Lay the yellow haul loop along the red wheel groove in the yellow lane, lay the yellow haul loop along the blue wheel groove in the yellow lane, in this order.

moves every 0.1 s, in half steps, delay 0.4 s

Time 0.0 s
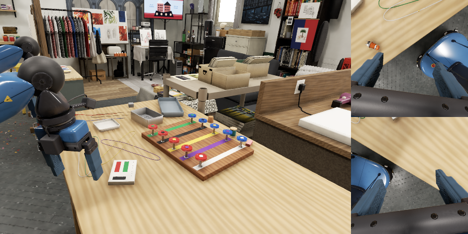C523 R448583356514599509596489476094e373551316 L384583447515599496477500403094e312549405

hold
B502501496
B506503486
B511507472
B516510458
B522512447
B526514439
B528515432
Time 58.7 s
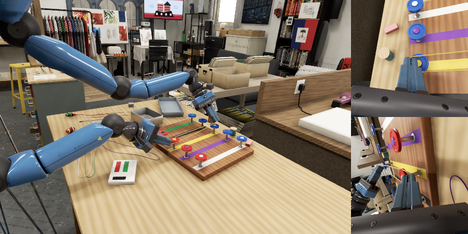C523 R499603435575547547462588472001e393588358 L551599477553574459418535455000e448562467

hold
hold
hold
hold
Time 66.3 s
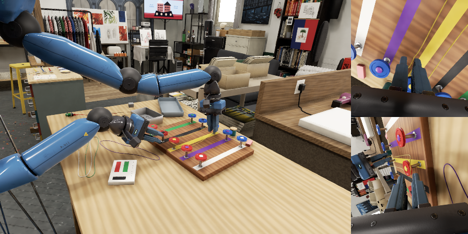C523 R491597431575547547462588472014e388592355 L545604463512599492418514555013e460551452

R498498500 L500484500500498500500
R496496500 L498468502500496498500
R494494500 L498462506500492488500
R492490500500500500526 L496464510500488480528
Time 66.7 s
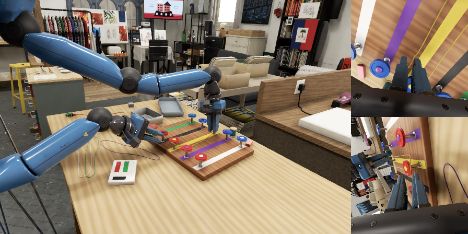C523 R491597431575547547462588472014e388592355 L545604463512599492418514555013e460551452

R490488500 L496464514500484474500
R490488498 L498464518502484470500
R490488498 L498468526504488466500
R490488498 L496472532504492466500
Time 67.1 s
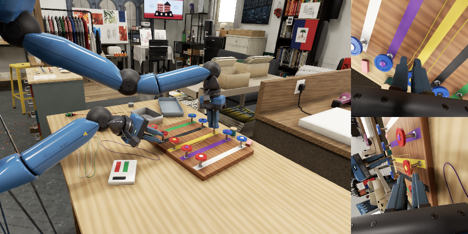C523 R490596431575547547462588472014e387592355 L545598464518598493416519552013e457557452

R490488500 L496476536504494470500
R492490500 L496480536504494476500
R496494500 L498490522504496486500
R498498500
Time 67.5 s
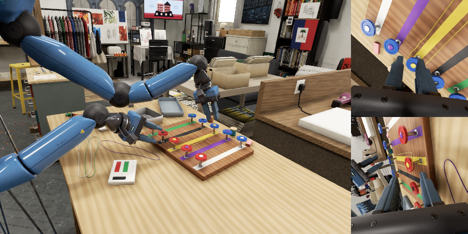C523 R488593431575547547462588472040e386592354 L544589470544590498419540543041e447569452

L500500500
hold
hold
hold
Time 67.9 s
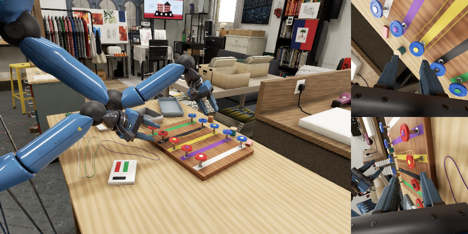C523 R486592431575547547462588472040e386593354 L544587475554584502423549542041e443573454

hold
hold
hold
hold
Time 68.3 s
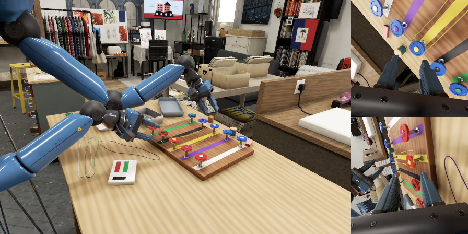C523 R486592431575547547462588472040e386593354 L544587475554584502423548542041e443573454

hold
hold
hold
hold
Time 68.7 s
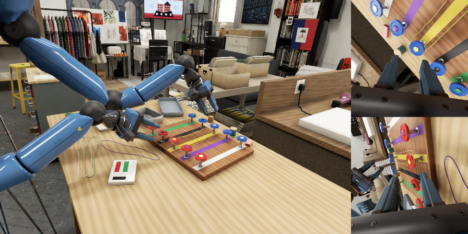C523 R486592431575547547462588472040e386593354 L544587475554584502423548542041e443573454

hold
hold
hold
hold
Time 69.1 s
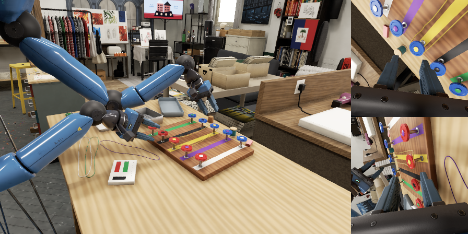C523 R486592431575547547462588472040e386593354 L544587475554584502423548542041e443573454

done
